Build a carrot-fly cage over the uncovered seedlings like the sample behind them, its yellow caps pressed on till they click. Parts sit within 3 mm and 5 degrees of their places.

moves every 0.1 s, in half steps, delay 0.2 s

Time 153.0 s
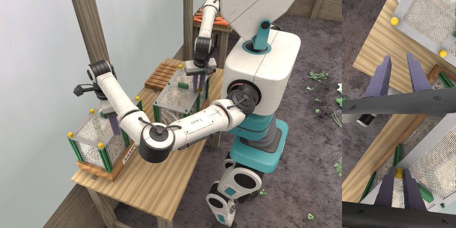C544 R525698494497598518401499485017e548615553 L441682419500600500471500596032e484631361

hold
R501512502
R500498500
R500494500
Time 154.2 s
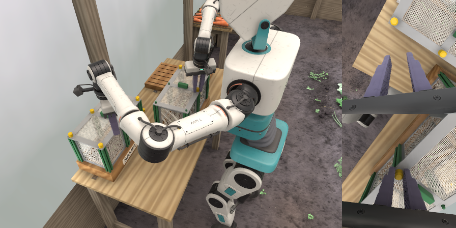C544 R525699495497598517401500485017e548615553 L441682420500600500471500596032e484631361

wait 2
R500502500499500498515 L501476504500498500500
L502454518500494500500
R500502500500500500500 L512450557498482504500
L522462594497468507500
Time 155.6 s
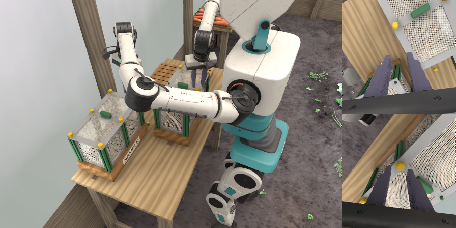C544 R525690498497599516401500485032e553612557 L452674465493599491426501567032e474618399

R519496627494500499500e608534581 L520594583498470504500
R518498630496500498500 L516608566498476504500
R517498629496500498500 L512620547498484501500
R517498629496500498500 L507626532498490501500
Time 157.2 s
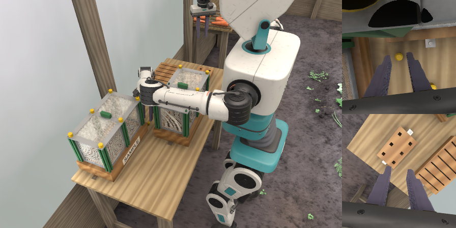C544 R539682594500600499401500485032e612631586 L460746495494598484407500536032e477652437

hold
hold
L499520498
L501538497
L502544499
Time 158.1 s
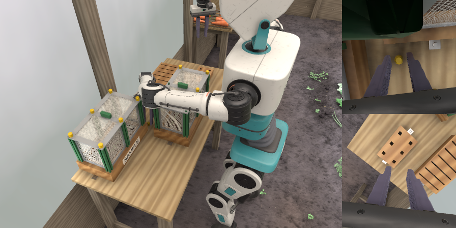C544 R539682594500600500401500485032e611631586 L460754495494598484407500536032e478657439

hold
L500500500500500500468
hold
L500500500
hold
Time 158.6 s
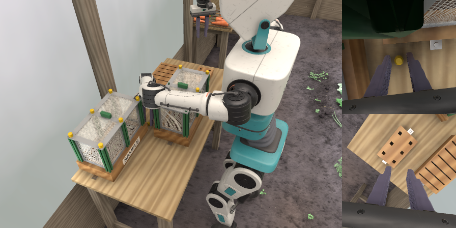C544 R539682594500600500401500485032e611631586 L460755495494598484407500536032e478658439

hold
hold
L500496500
L500478500
L500452500
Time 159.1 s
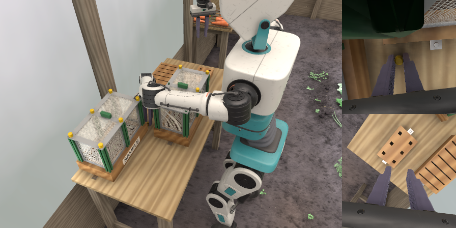C544 R539682594500600500401500485032e611631586 L460755495494598484407500536017e478658439

L500422500
L500396500
L500382500
L503380498e495426486
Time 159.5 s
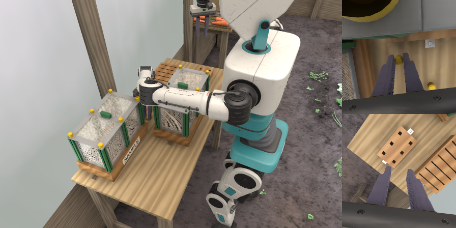C544 R539682594500600500401500485032e611631586 L460742495493599484407500536017e476652436

L508380494e498428487
L515380487
L530386477
L545396467
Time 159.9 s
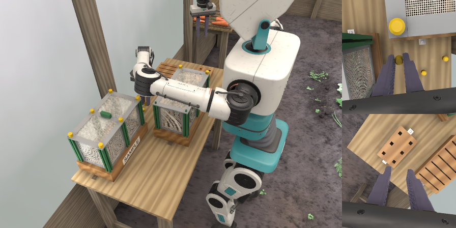C544 R539682594500600500401500485032e611631586 L461715494493599484407500536017e475636432

L562412456
L576430444
L588450433
L596468431
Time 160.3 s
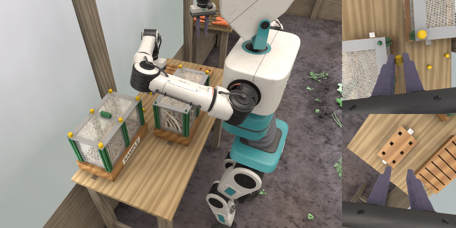C544 R539682594500600500401500485032e611631586 L472693486493599484407499536017e474623423

L599486428e504476452
L599496428e505478458
L596502431
L587508436
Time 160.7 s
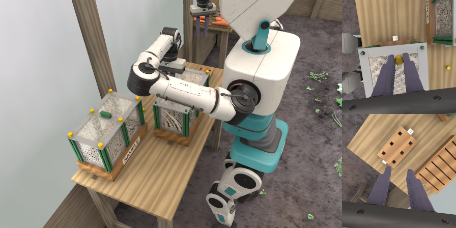C544 R539682594500600500401500485032e611631586 L493687471493598484407499536017e475617411

L560522457
L531532479
L513524494
L504508499
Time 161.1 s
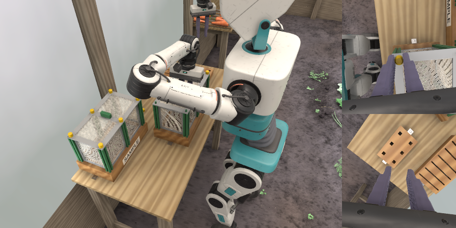C544 R539682594500600500401500485032e611631586 L508690459493598484407499536017e475615405

hold
hold
L502508506
L503516512
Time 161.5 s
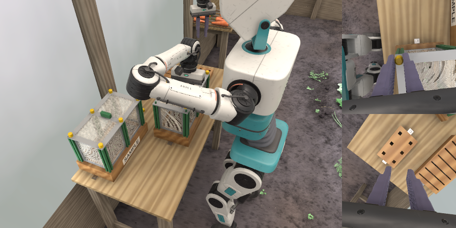C544 R539682594500600500401500485032e611631586 L509692459494598484407500536017e475616406

L503516508
L501516502
L500516500
L500514500
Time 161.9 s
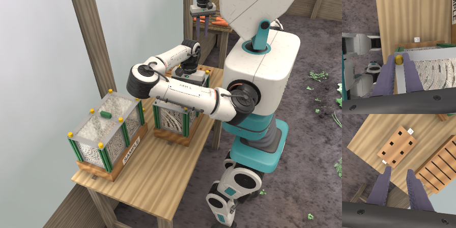C544 R539682594500600500401500485032e611631586 L510695460494598483407500536017e474617408

L500518500
L500524500
L500526500
L500532500e498510508
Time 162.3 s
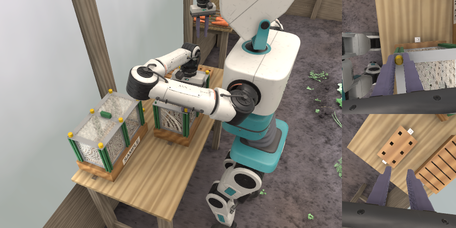C544 R539682594500600500401500485032e611631586 L510698460494598484407500536017e474619409

L500532500
hold
hold
hold
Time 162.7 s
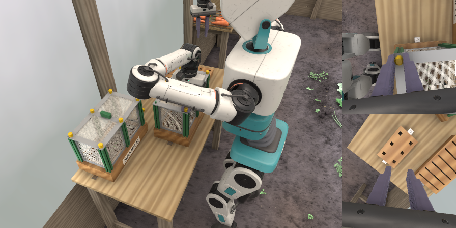C544 R539682594500600500401500485032e611631586 L510699460493598483407500536017e474619410

L499514498
L499500498
L500494500
hold
L500494500
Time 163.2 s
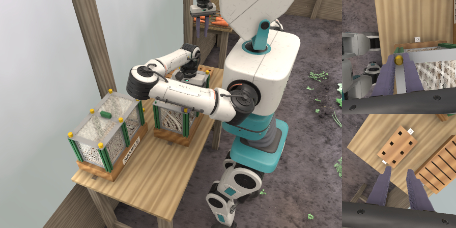C544 R539682594500600500401500485032e611631586 L510699460494598484407500536017e474619409

L500496500
hold
hold
L500504500
L500510500
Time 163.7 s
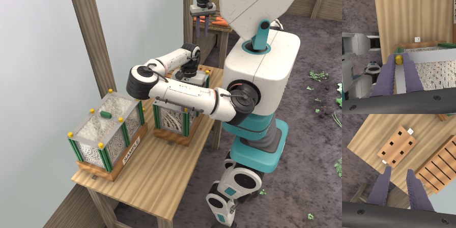C544 R539682594500600500401500485032e611631586 L510698460494598484407500536017e474619409

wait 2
L500504500
hold
L500504500500500500515
hold
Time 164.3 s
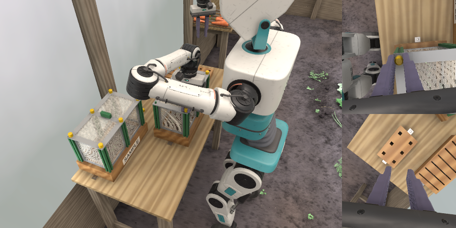C544 R539682594500600500401500485032e611631586 L510699460494598484407500536017e474619409

hold
hold
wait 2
L501500497
L500480500
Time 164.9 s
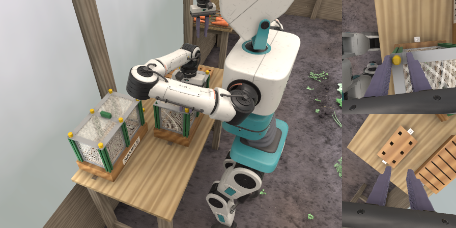C544 R539682594500600500401500485032e611631586 L509699461494598484407500536031e474619409

L494454506502498499500
L471442532506492498500
L442450561508484497500
L423482583511480495500e498504516
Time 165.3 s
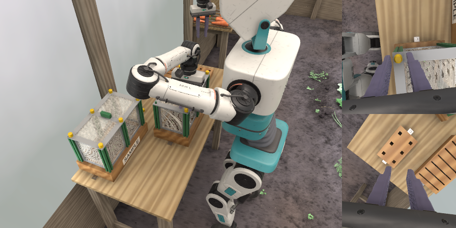C544 R539682594500600500401500485032e611631586 L509694461494599484406500535032e474617408

L413512593515478497500
L410528595516476499500
L409530598516476499500
L407530599517478500500
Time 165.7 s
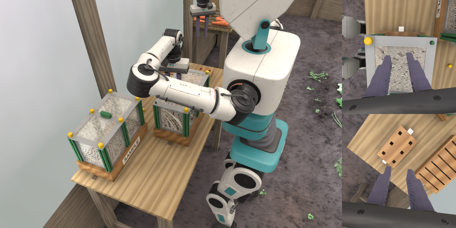C544 R539682594500600500401500485032e611631586 L494689477499600492402501522032e474618411

L406532597517478500500
L410542595517476500500
L412556591517478503500
L421574583515480504500
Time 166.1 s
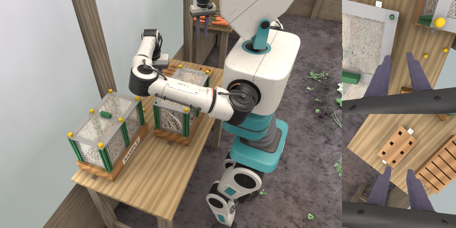C544 R539682594500600500401500485032e611631586 L474695499502600503400501504032e473626421

L433592572512482504500
L448610555511488505500
L462622540509492503500
L478628525507494503500
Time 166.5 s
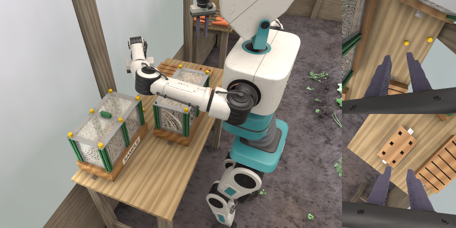C544 R539682594500600500401500485032e611631586 L457710516500599513401501489032e476637435

L491624511
L499596506
L499564503
L500532500
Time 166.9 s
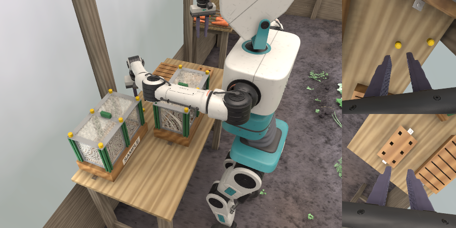C544 R539682594500600500401500485032e611631586 L451737522498599516401501484032e479653443

L500512500
hold
hold
L503518501
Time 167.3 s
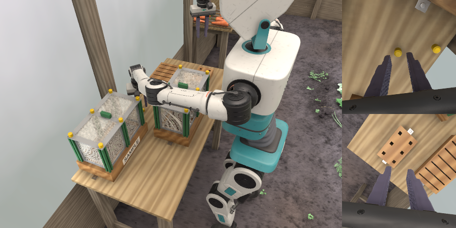C544 R539682594500600500401500485032e611631586 L451746522498599517401500484032e481658444

L503536501
L503544501
L500536500
L500522500
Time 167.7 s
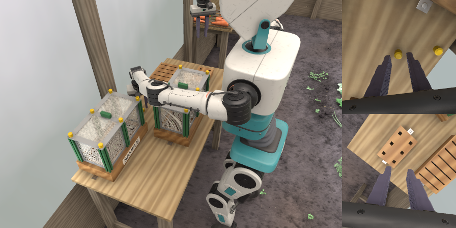C544 R539682594500600500401500485032e611631586 L452750522498599517401500484032e482661445

hold
hold
hold
L500500500500500500468
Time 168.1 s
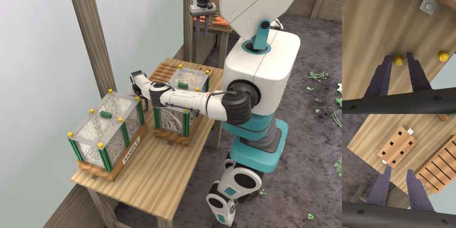C544 R539682594500600500401500485032e611631586 L452755522498598517401500484032e484664447

hold
hold
hold
hold
hold
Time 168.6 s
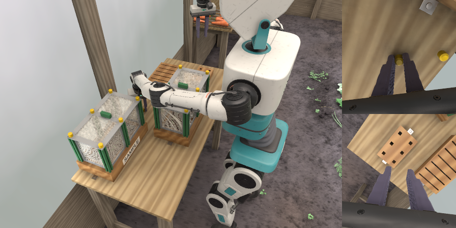C544 R539682594500600500401500485032e611631586 L452755522498598517401500484017e484664447

L500488500
L500468500
L499438498
L500410500e475438481
L502392499e478428481
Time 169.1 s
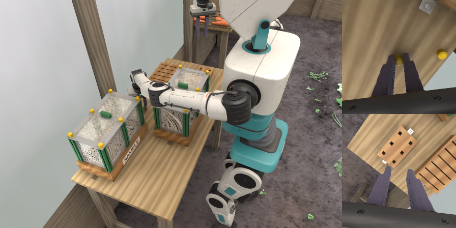C544 R539682594500600500401500485032e611631586 L452752522497599517401500484017e483662446

L505384497e482430481
L514382495e488432475
L528386491e488436475
L545394484
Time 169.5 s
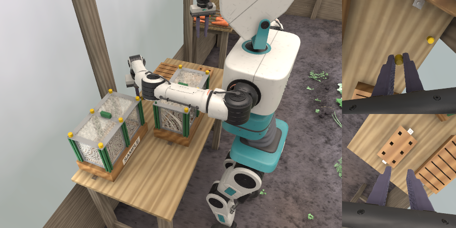C544 R539682594500600500401500485032e611631586 L452729522497598517401500484017e478647441

L562404477
L579418471
L593436466
L599452464
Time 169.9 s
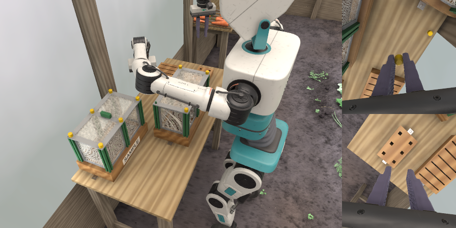C544 R539682594500600500401500485032e611631586 L461705519497598518401500484017e475633433

L601466463
L587478468
L562488477
L535494488499500498500
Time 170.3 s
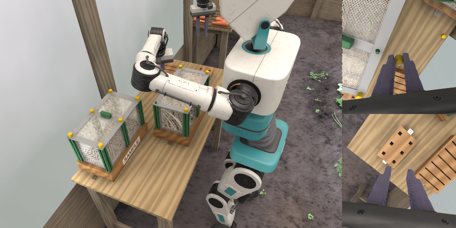C544 R539682594500600500401500485032e611631586 L482694511497598518401499484017e475624425

L514498495
hold
hold
hold
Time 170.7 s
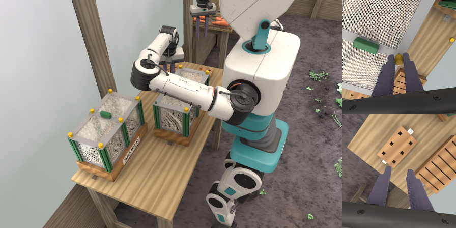C544 R539682594500600500401500485032e611631586 L491692507497598517401500484017e475621423

L500508510
L498514518
L498518516
L499516506
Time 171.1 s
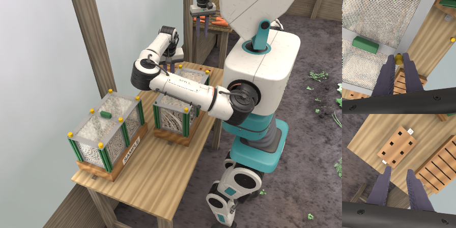C544 R539682594500600500401500485032e611631586 L491693509497599517401500484017e475622424

L500514500
L500514500
L500520500
L500524500e499504503
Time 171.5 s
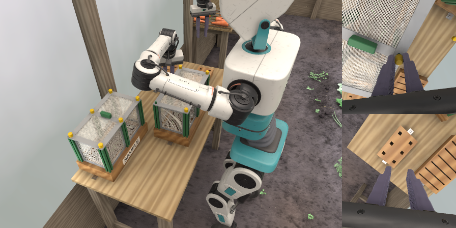C544 R539682594500600500401500485032e611631586 L491696510497598517401500484017e475624426

L500526500
L501534497
L501536497
hold
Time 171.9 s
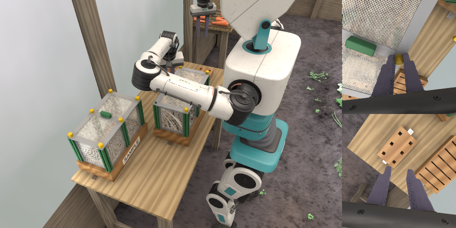C544 R539682594500600500401500485032e611631586 L491698510496598519401499484017e475624426

hold
L501514497
L501500497
L499496498
L500492500
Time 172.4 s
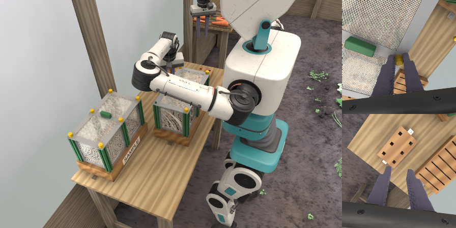C544 R539682594500600500401500485032e611631586 L491699510497598518401500484017e475624426

L502492499
hold
hold
hold
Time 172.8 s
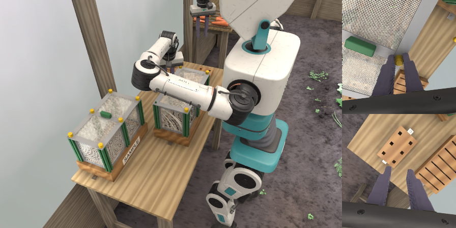C544 R539682594500600500401500485032e611631586 L491698510497598517401500484017e475624426

L500502500
L500508500
hold
hold
hold
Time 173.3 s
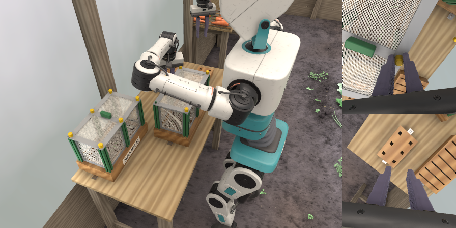C544 R539682594500600500401500485032e611631586 L491699510497598517401500484017e475624426

hold
L500504500500500500515
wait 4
R500500500
L502492499
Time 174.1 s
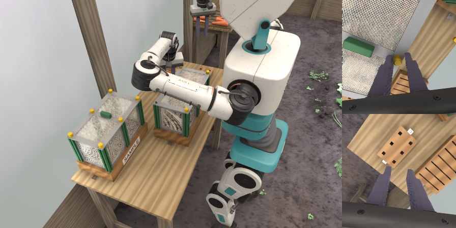C544 R539682594500600500401500485032e611631586 L491699510497598517401500484032e475624426

L502470499
L487452502496512501500
L466450504487530499500
L450474505482546498500
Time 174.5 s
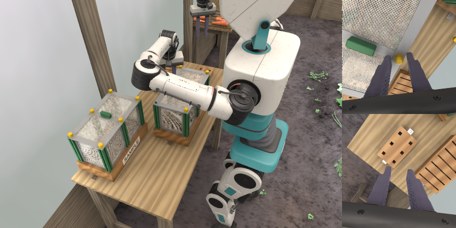C544 R539682594500600500401500485032e611631586 L491696510497598517401500484032e475623426

L440508504478556500500
L436534505477560506500
L434542506478560507500
L431542505481560511500
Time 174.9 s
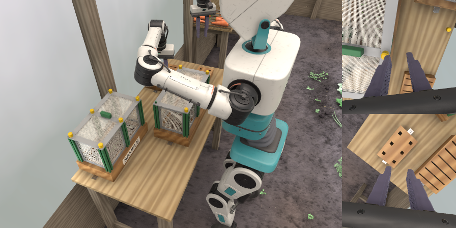C544 R539682594500600500401500485032e611631586 L481691511501600505401501516032e477624432

L430540507482560512500
L428540508481562515500
L427540510483562518500
L426540512487560521500
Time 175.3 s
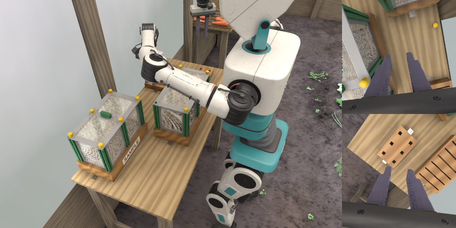C544 R539682594500600500401500485032e611631586 L466700512494599490418501557032e482630445

L424540513487560521500
L425542514490562521500
L427550518494562523500
L427568518497558524500
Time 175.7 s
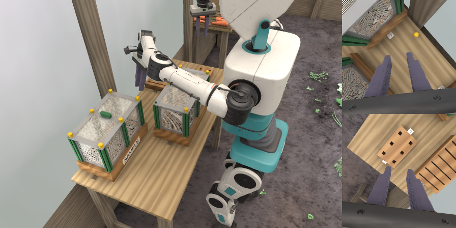C544 R539682594500600500401500485032e611631586 L450708514475596486452501588032e485635452

L434588516497554521500
L447602514500544517500
L465608512501530512500
L481594508503518508500
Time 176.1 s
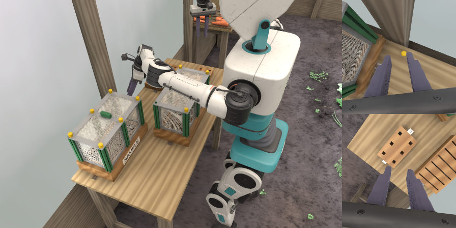C544 R539682594500600500401500485032e611631586 L435723518456590497494500600032e484643450

L493570504502508503500
L498542501501502502500
L501516502
hold
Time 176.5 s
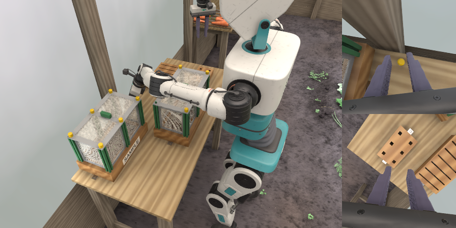C544 R539682594500600500401500485032e611631586 L429743519451587504510500600032e485656451

hold
L500500500
L500510500
L500528500
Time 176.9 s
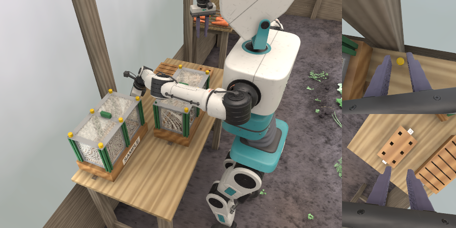C544 R539682594500600500401500485032e611631586 L429745520450587505510500600032e486657451

L501540502
L501542502
L500530500
hold
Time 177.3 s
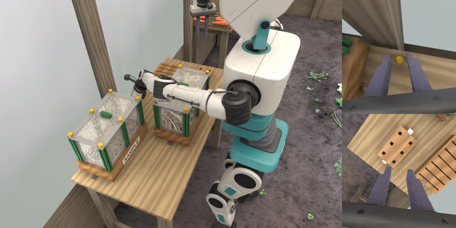C544 R539682594500600500401500485032e611631586 L429751520450587505510500600032e488661453

L500502500
hold
hold
L500500500500500500468
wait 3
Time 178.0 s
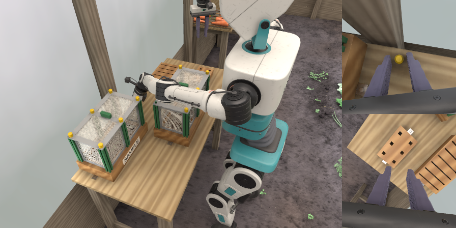C544 R539682594500600500401500485032e611631586 L429754520450587505510500600032e490664454

hold
hold
L500486500
L500462500
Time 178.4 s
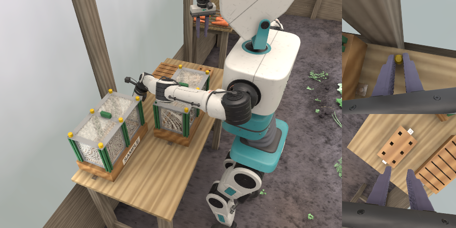C544 R539682594500600500401500485032e611631586 L429754520450587505510500600016e490664454

L500430500
L500398500
L502378499
L503370498
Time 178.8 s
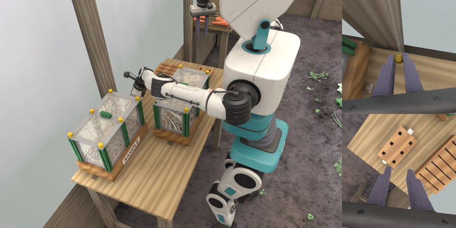C544 R539682594500600500401500485032e611631586 L429743520450586505510500599016e486658451

L509370492
L520372479e487408463
L536384464
L553398447
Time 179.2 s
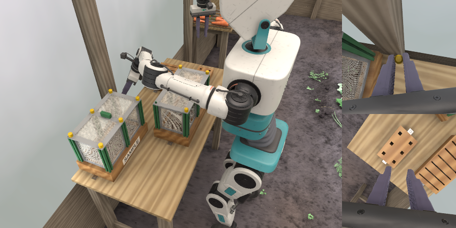C544 R539682594500600500401500485032e611631586 L431715518450586505510500599016e480639445

L569420434
L580444419
L589466411
L593484408
